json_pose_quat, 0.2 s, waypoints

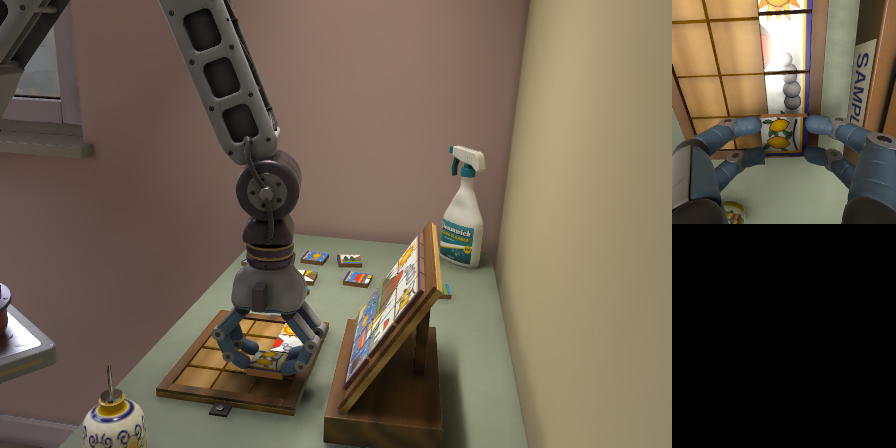R 603 -297 810, 1 1 -100, 54 -84 0, 42, tips 18 -29 131, 18 29 131, -18 29 130, -18 -29 130. Base. Camera 142 -841 1242, 69 65 -31, 69 -72 4
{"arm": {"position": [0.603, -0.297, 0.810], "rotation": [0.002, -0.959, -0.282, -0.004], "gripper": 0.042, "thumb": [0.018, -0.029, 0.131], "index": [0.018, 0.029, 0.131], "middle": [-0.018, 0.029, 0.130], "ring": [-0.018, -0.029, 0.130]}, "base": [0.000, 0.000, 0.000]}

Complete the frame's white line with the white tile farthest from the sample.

{"arm": {"position": [0.596, -0.309, 0.805], "rotation": [0.001, -0.958, -0.286, -0.001], "gripper": 0.028, "thumb": [0.018, -0.022, 0.128], "index": [0.018, 0.019, 0.127], "middle": [-0.018, 0.019, 0.127], "ring": [-0.018, -0.019, 0.127]}}
